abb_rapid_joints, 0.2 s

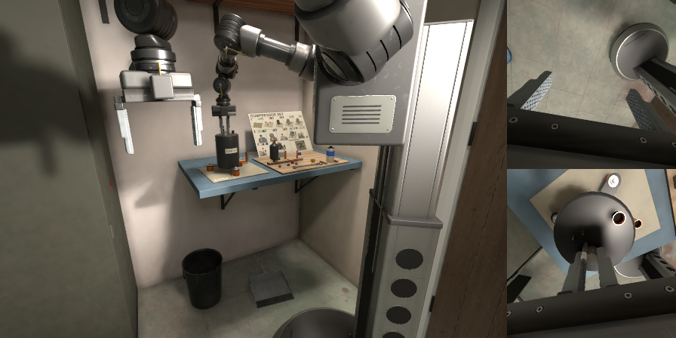R joints 113 -13 118 97 65 19 74, 536 -400 211, 0 0 -100, -92 -39 0, 18. L joints 135 44 -126 133 -67 22 -53, 401 300 283, 0 -1 -100, -73 -69 0, 110. Torso joints 797. Base. Camera 145 687 356, 22 -93 -28, -97 -22 -3
T_ROB_R: MoveAbsJ [112.6,-13.0,117.6,96.5,65.4,19.4,74.5], vmax, fine, tool0;
T_ROB_R: g_MoveTo 17.6;
T_ROB_L: MoveAbsJ [135.2,43.8,-125.5,133.1,-67.1,21.5,-53.1], vmax, fine, tool0;
T_ROB_L: g_MoveTo 110.0;
Set_torso [796.6];
Set_base [0.0,0.0,0.0];

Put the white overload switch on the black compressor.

T_ROB_R: MoveAbsJ [112.6,-13.0,117.6,96.5,65.5,19.5,74.5], vmax, fine, tool0;
T_ROB_R: g_MoveTo 32.6;
